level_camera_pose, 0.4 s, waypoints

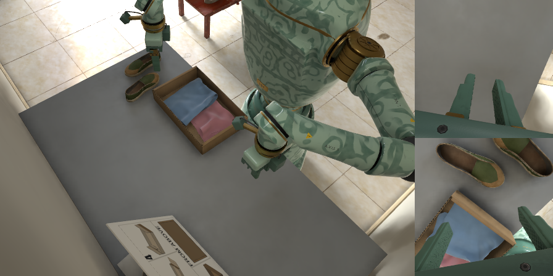R -145 771 783, -2 100 2, -2 -2 100, 90. L 149 751 369, 1 100 0, 80 -1 60, 25. Base. Camera 926, 2 85 52, 100 -2 0
R464693446498600502498498600090 L537688342501600500580499560025 B500500500

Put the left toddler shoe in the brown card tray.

R451690450500600500464501593090
